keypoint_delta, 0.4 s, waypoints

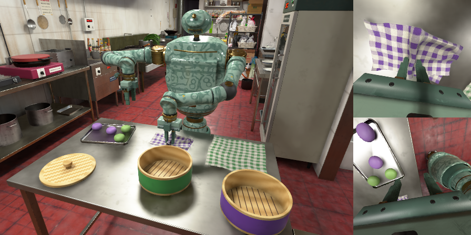R -251 408 1109, 0 100 0, 28 0 96, 60. L -26 540 897, 0 100 0, 95 0 -31, 21. Base. Camera 554, 1 42 91, 100 -1 0

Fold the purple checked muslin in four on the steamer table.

R500500500500500499500500499 L500504500488499505514499496 B500500500
